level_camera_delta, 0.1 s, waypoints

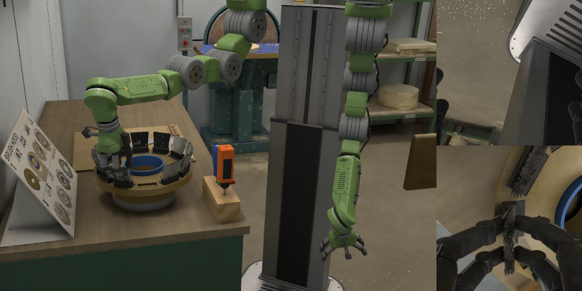R -274 578 1231, 9 97 22, 27 -24 93, 2, tips 18 -7 145, 18 10 145, -18 10 145, -18 -8 145. L 468 981 1437, 23 85 48, -97 23 5, 126, tips 18 74 147, 18 -74 147, -18 -74 147, -18 74 147. Base. Camera 1577, 1 37 93, 100 -2 0

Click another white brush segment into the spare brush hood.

R502519503500500500498t500527483i500459470m500459470r500539472 L500500500500500501500
